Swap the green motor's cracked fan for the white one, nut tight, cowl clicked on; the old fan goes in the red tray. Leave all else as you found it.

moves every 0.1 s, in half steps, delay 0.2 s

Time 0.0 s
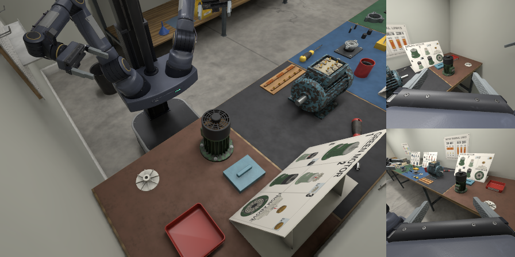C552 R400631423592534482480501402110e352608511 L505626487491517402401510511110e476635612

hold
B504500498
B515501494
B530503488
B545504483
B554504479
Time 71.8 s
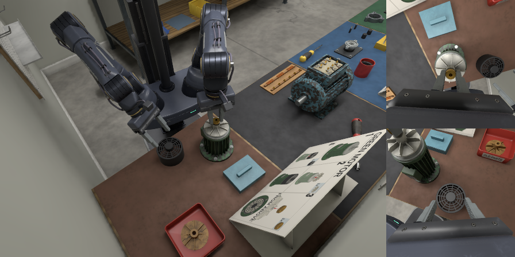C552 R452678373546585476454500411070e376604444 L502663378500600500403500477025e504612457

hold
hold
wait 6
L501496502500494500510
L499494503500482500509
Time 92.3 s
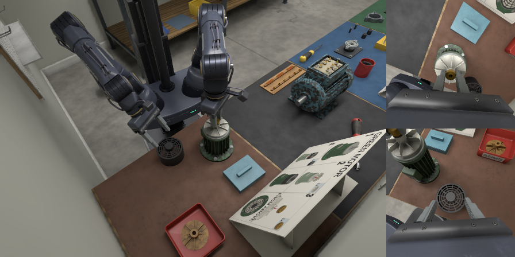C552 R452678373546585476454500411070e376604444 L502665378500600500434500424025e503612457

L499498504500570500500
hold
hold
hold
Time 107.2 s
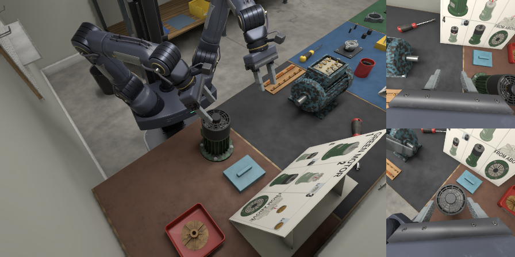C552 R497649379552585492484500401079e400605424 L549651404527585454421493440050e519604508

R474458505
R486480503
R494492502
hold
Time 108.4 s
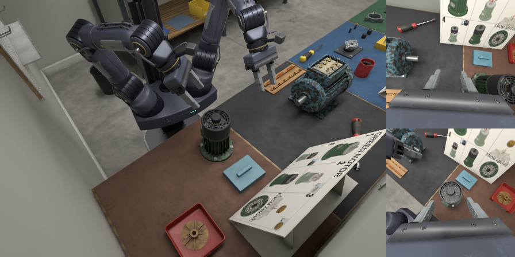C552 R489635380551585492485500401079e396605427 L549651404527585454421493440050e519604508

done
